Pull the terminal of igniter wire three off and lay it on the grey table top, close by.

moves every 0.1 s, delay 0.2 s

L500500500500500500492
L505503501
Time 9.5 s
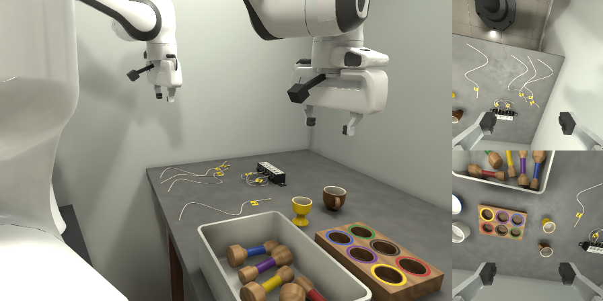C517 R556534394500600500447500585080e487456299 L458532485500600500447500585080e359454421

L513507502500501500485
L523512503
L530515504500502500493
L536519504500503500500
L540522505500503500492
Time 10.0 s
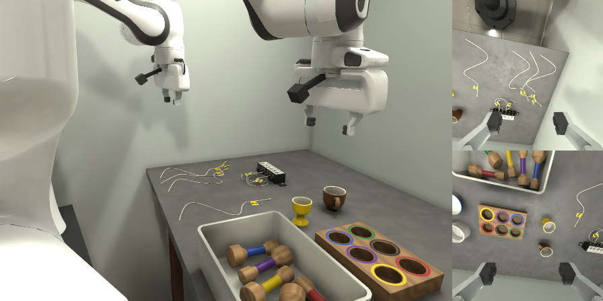C517 R556534394500600500447500585080e487456299 L465536486500600500448500585058e364453425

L542523505500503499500
L542523506500503499493
L542523505
L542524505501502499492
L542525505501503499500
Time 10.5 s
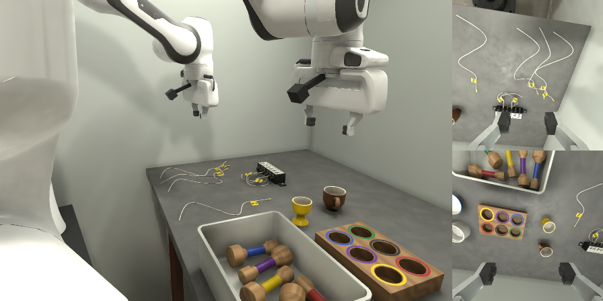C517 R556534394500600500447500585080e487456299 L485546488499600500452500588043e386453436

L541525506500503499493
L541526506500503499500
L540527506500503499492
L540528505500503499500
L539529505501503499493
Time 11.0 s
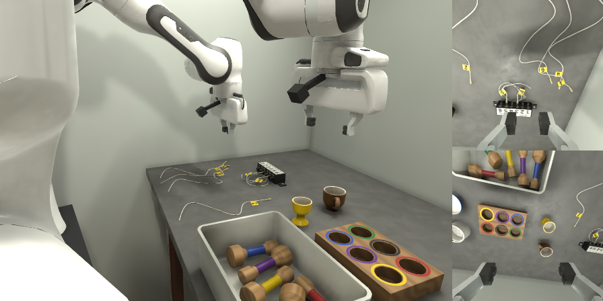C517 R556534394500600500447500585080e487456299 L507560491499600500457500590028e408461446

L537531505501503499500
L535533505500502499500
L530533504500502499500
L523530503501502499500
L514524502501502499500
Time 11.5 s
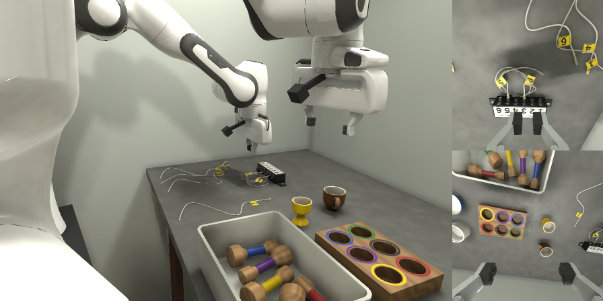C517 R556534394500600500447500585080e487456299 L530579494499600499462500592013e427476454

L507518502
L502511501
hold
hold
hold
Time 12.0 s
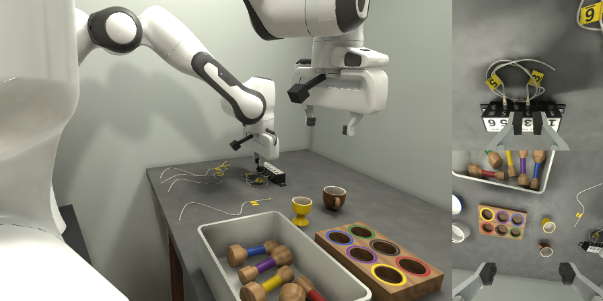C517 R556534394500600500447500585080e487456299 L535589494500600500464500593013e435485457

L501501501
L502508501
L502516502
L501519501
L501516501500501500500
L500512500
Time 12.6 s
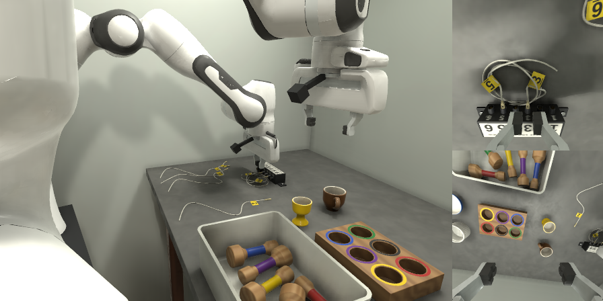C517 R556534394500600500447500585080e487456299 L536592495500600500464500593013e437487457

L500508500500500500500
L500504500
hold
hold
L500499500500500500487
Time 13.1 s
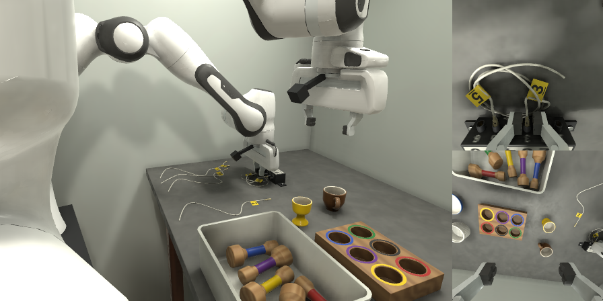C517 R556534394500600500447500585080e487456299 L536598495500600500464500593013e438490458

hold
hold
hold
hold
L500500500
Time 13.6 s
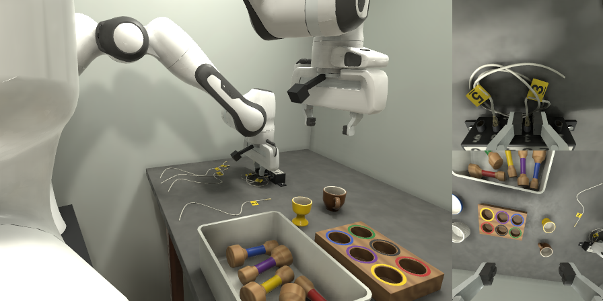C517 R556534394500600500447500585080e487456299 L536598495500600500464500593007e438490458

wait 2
L498500499
L496500498
L493500497
L490500496
L489500496
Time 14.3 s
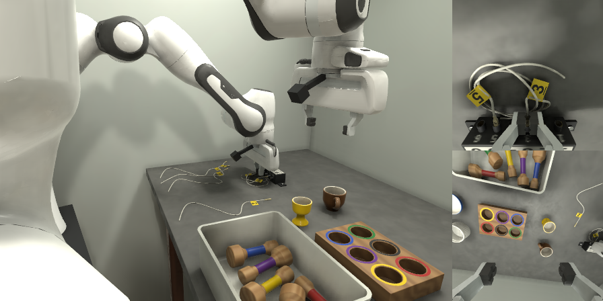C517 R556535394500600500447500585080e487456299 L536598495500600500464500593004e438490458

L492500497
hold
hold
hold
hold
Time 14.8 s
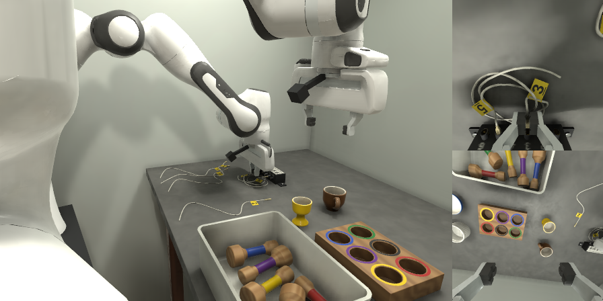C517 R556534394500600500447500585080e487456299 L532598493500600500464500593004e436487457

hold
L494500496500501501500
L487500492499503502500
L482499489499504503500
L480499488499505504500
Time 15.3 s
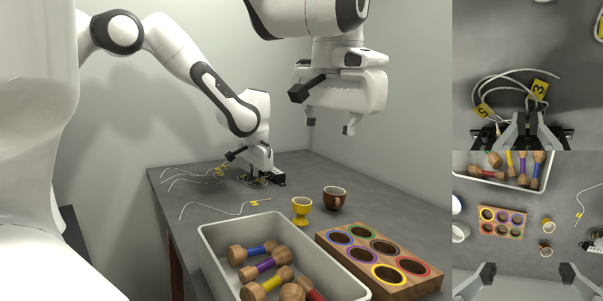C517 R556534394500600500447500585080e487456299 L530598492499600500466500594004e436486457

L479500486498505505500
L479501487498505505500
L483502490499504504500
L488503492
L494502496499501501500
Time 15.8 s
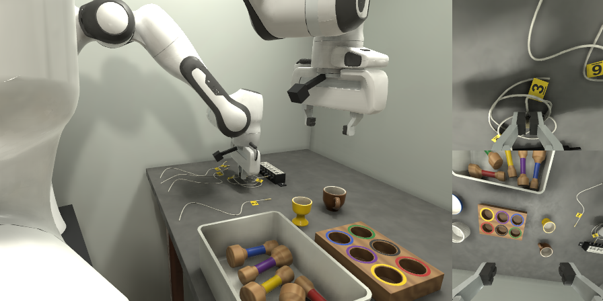C517 R556534394500600500447500585080e487456299 L520598486492600498474500596004e432480455

L498501499
hold
hold
hold
hold
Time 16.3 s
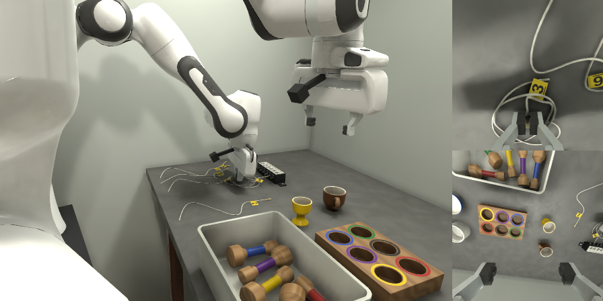C517 R556534394500600500447500585080e487456299 L517599484490599497476500597004e431479455

L496501501500504501500
L493502503500507502500
L492503505500508502500
L493504504500508502500
L495505502500506501500
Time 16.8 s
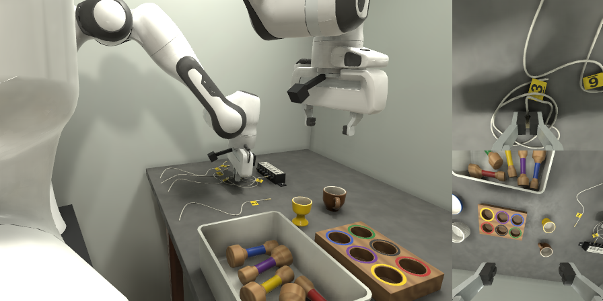C517 R556534394500600500447500585080e487456299 L515600485488599498483500598004e430479455

L497504501500504501500
L498502501
hold
hold
hold
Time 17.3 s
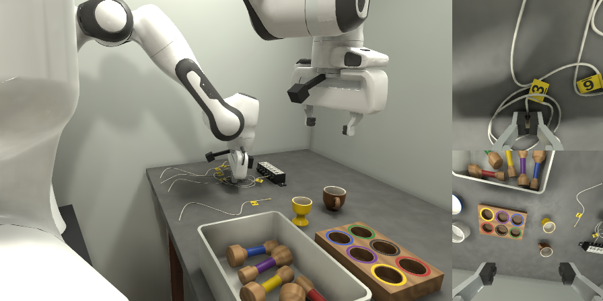C517 R556534394500600500447500585080e487456299 L513601486486599499491500600004e430479456

L500500500500500500510
L500500500500500500508
hold
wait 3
L501497500
L501492500
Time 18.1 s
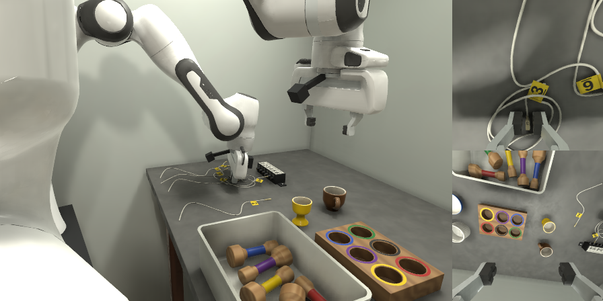C517 R556534394500600500447500585080e487456299 L513601486486599499491500600012e430479456

L502483500
L503475501
L506466501500500500528
L506460501
L506461500500500500540
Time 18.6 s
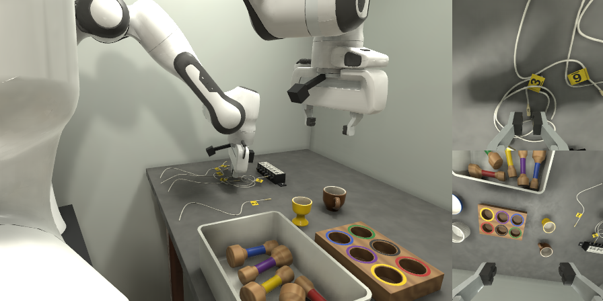C517 R556534394500600500447500585080e487456299 L514594486486599499491500600012e428476455

L504469500500500500540
L502482500499500501540
L501492500500500501536
hold
hold
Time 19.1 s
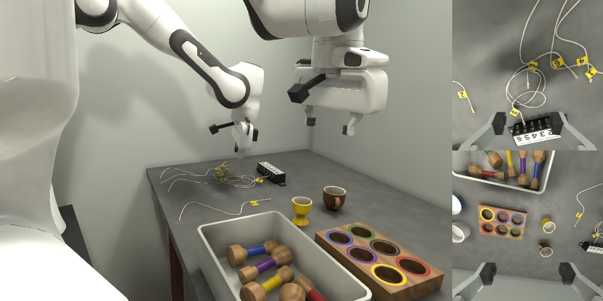C517 R556534394500600500447500585080e487456299 L516577486486599499491500600062e423471452

hold
hold
hold
hold
hold
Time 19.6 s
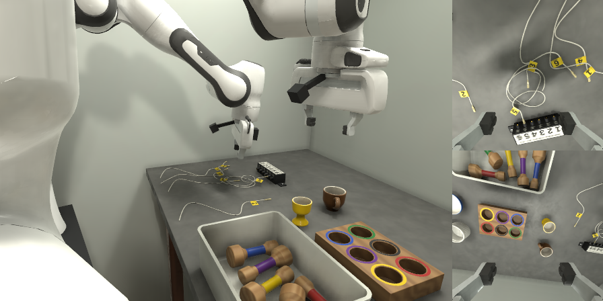C517 R556534394500600500447500585080e487456299 L516577486486599499491500600080e423471452

hold
hold
hold
hold
hold
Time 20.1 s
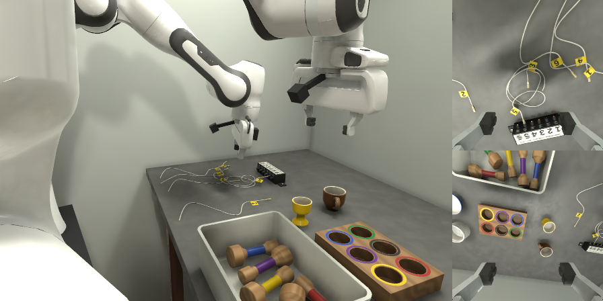C517 R556534394500600500447500585080e487456299 L516577486486599499491500600080e423471452

done
